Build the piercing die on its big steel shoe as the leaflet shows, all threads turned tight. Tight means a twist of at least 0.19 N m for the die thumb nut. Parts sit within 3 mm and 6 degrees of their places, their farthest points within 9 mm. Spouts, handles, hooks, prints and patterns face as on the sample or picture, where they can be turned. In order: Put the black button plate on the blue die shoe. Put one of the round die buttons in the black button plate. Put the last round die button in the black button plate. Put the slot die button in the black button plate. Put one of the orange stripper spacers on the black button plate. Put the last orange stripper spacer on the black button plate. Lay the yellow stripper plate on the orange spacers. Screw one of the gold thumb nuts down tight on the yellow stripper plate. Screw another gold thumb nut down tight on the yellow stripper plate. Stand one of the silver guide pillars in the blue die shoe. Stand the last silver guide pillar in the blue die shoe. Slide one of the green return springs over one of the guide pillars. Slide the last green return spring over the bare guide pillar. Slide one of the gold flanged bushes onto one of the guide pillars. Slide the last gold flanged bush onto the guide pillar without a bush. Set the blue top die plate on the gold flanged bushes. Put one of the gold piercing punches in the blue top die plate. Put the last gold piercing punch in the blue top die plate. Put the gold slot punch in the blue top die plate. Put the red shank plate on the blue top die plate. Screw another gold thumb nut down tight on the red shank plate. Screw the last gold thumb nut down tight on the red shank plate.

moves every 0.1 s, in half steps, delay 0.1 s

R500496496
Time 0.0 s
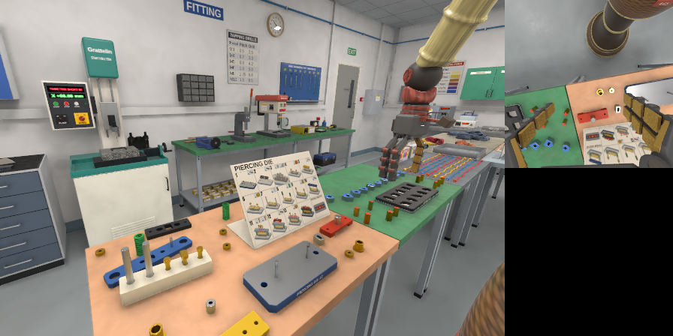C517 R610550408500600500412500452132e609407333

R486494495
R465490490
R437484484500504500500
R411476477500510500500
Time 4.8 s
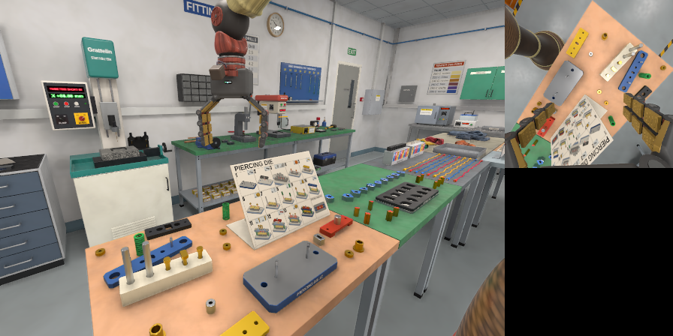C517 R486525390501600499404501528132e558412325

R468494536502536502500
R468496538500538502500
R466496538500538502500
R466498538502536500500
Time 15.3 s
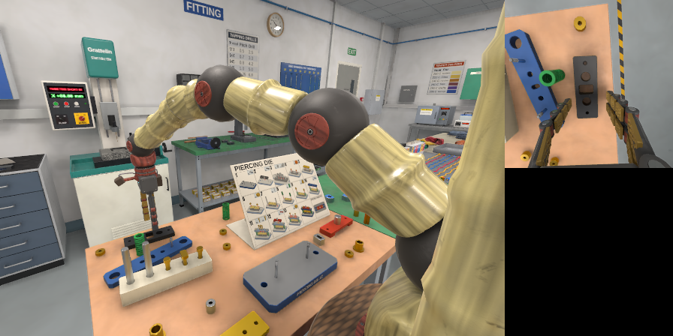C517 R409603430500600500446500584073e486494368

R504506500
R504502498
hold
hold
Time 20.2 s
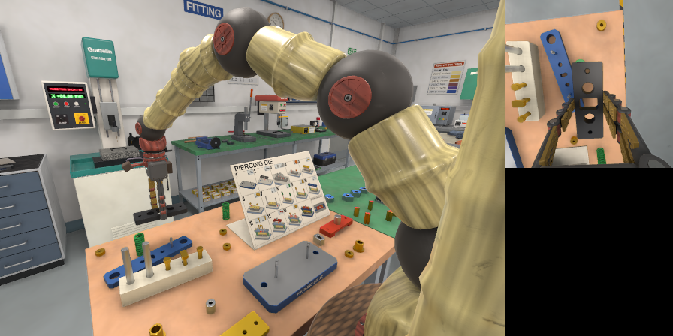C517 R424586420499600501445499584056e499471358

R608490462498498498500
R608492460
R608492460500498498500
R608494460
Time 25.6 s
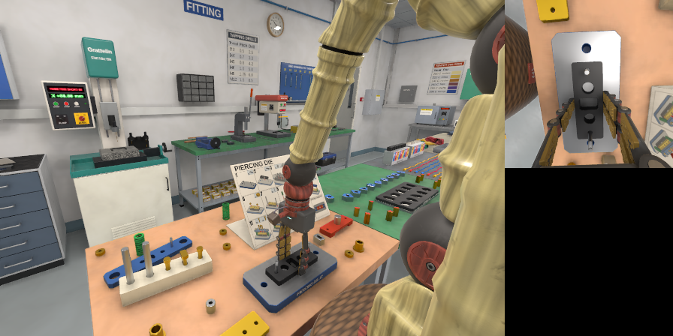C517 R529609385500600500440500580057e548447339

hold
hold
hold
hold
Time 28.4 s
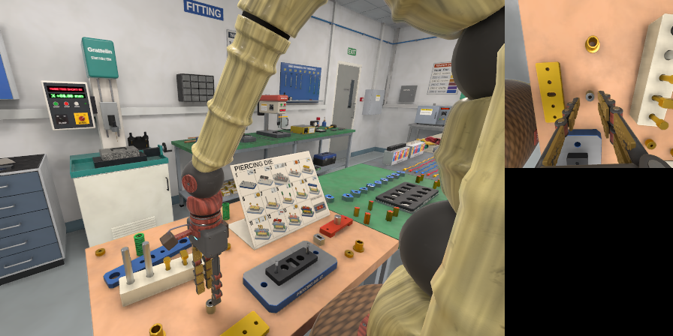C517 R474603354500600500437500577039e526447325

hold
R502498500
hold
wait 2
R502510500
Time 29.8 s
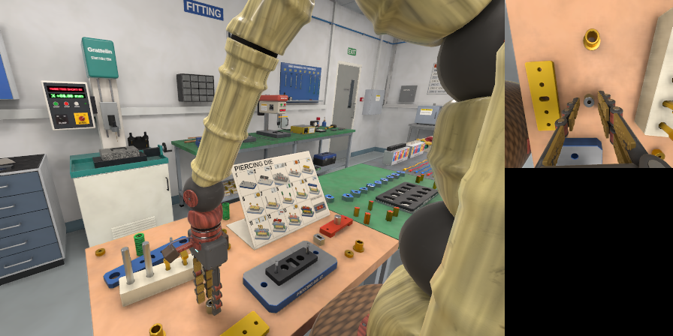C517 R474611354500600500437500578039e521451328

R502496500502500502461
hold
R504498498500500500500
hold
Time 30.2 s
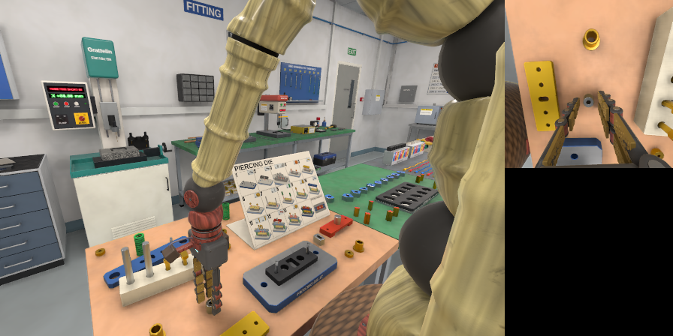C517 R474611354499600501437499578037e521451328

hold
R502496500
hold
hold
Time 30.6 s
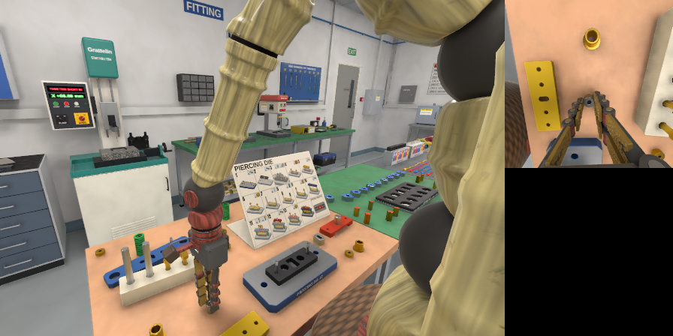C517 R474611354500600500437500578021e521451328

hold
hold
hold
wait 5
R506474500
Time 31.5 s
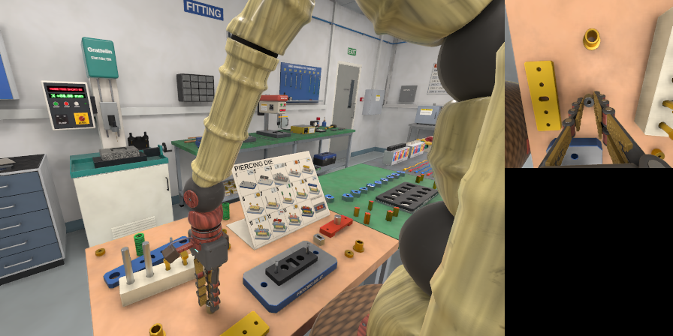C517 R474611354500600500437500578020e521451328

R512452499
R534432500
R560426500500502500500
R582434503
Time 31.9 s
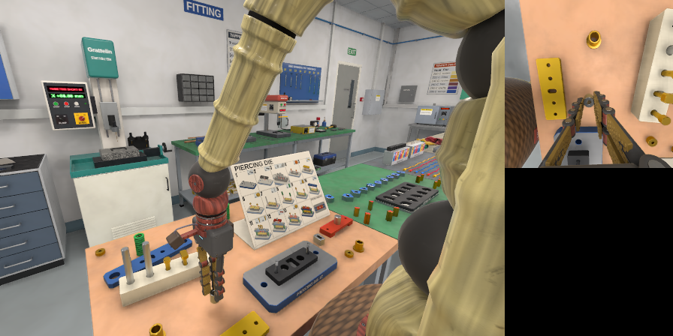C517 R479601354499600500437499578020e528447325

R597448506
R603458514500502498500
R600460526
R595460543
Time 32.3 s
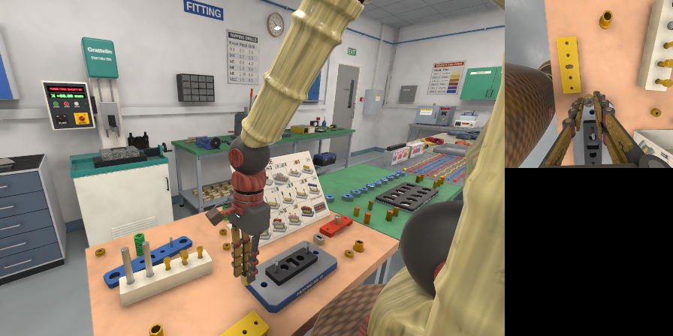C517 R498591357498600500438499579020e547439317

R588462559502502496500
R580470571
R571484578502502496500
R558522569
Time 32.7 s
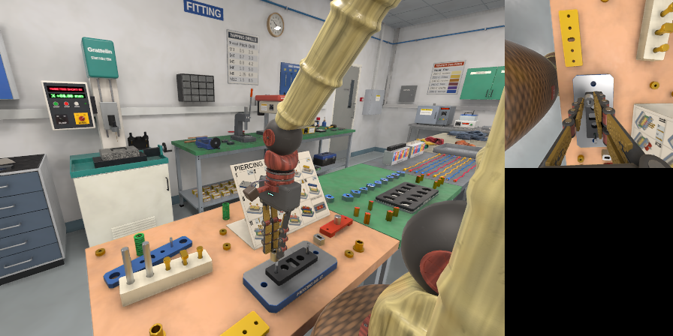C517 R515584370498600500439499579020e556437313

R543556552
R526566529502500498500
R513554511
R504534502
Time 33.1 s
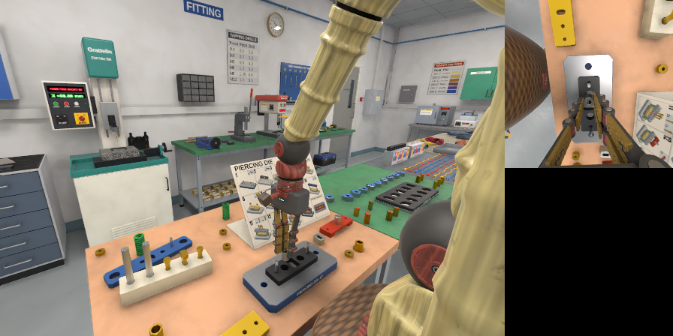C517 R522595380500600500439500580020e552440324

R502518498
hold
hold
hold
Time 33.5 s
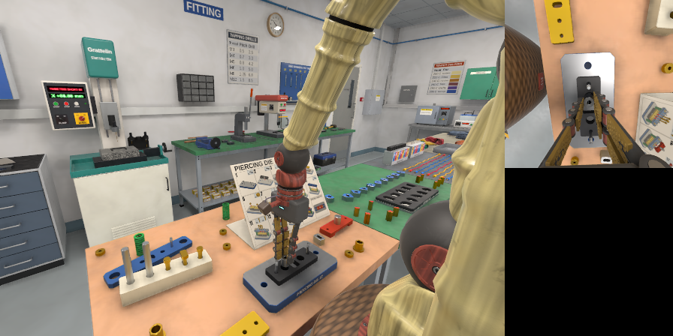C517 R522598380500600501439499580020e550442328

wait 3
R502504500
R502508500
R502510500
R502510500
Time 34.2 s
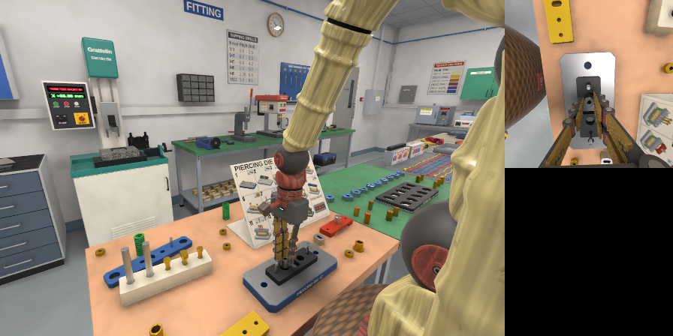C517 R522600380500600501439500580020e549442330

R502514498
R502516498
R504516498
R504516500
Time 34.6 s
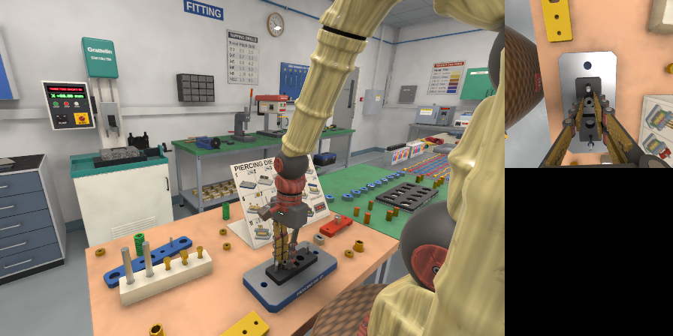C517 R522603380500600501439499580020e548444332

R502514500
R502510500
R502508498
hold
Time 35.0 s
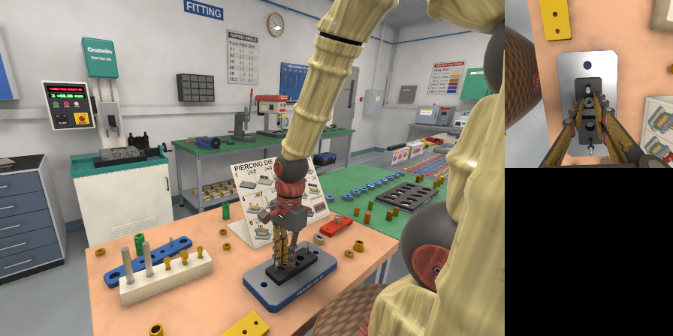C517 R522605380500600500439500580020e547445334

hold
R502512498
R502516498
hold
hold
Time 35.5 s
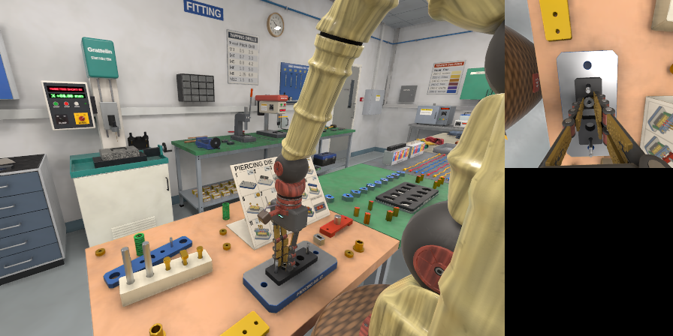C517 R522605380500600500439500580020e547445334

R502506498
R504498498
R504496498
hold
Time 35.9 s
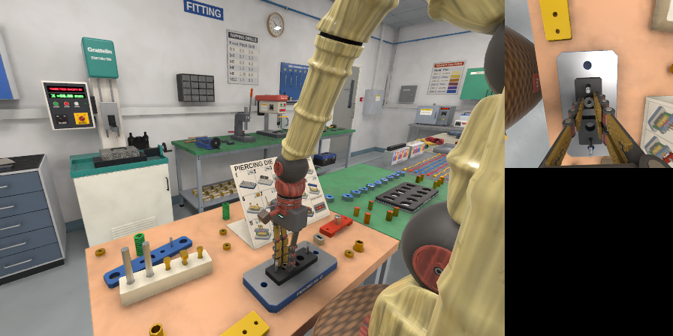C517 R522605380500600500439500580020e547445334

hold
R502496498500500500512
hold
hold
hold
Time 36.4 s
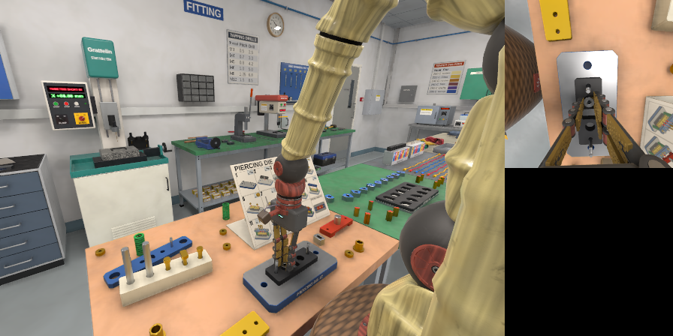C517 R522605380500600500439500580020e547445334

hold
R502496500
hold
hold
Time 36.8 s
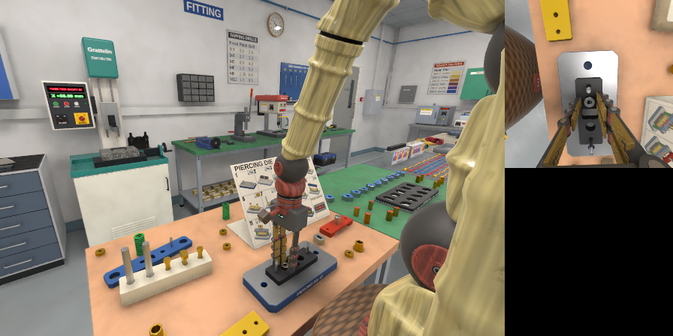C517 R522604380500600500439500580032e547445334

R502486500
R500468500
R490444507
R473426516
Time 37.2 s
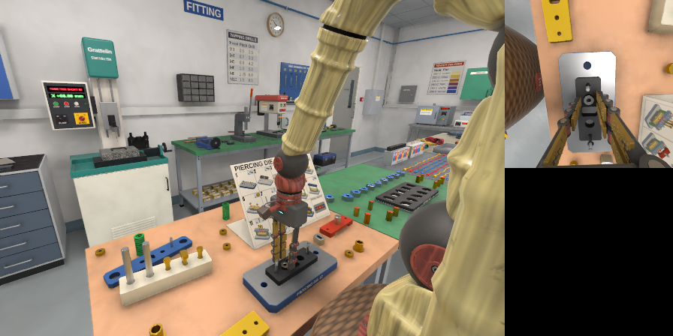C517 R522600380500600500439500580032e549443331

R450428529500500500506
R426446540
R413470549
R407488554
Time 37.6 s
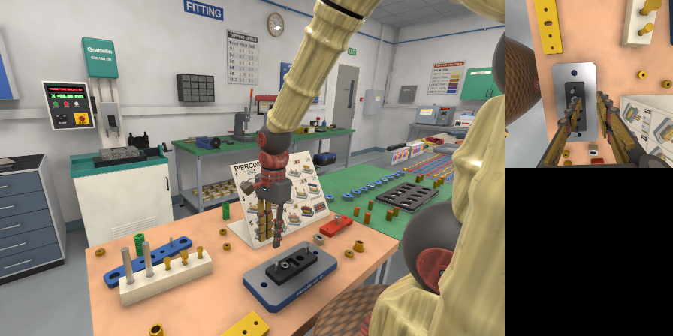C517 R510588386500600501439500580033e549440327

R407498554
R411502555
R415502559
R418504565
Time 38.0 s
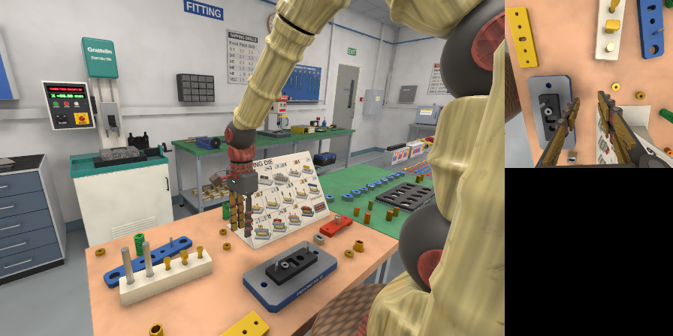C517 R490588398501600500439501580038e537444337

R422504571
R426504576
R429504580
R433504582
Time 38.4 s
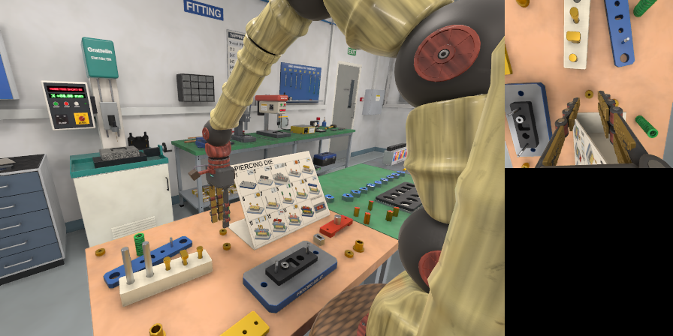C517 R472589413501600500439501580038e526452349

R437502586502498504500
R443502589
R453504593
R466504600
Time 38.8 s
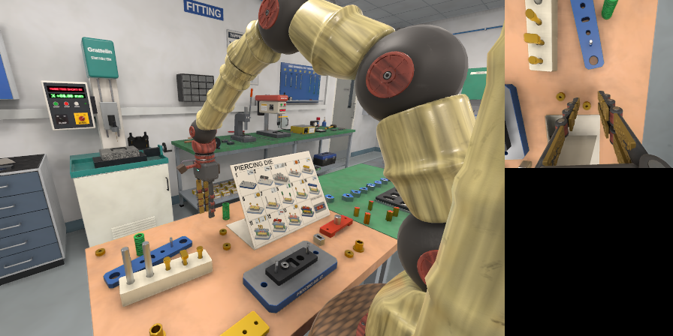C517 R459590431500600500439500579038e517462361

R488506603
R512506603
R536506598
R556502593
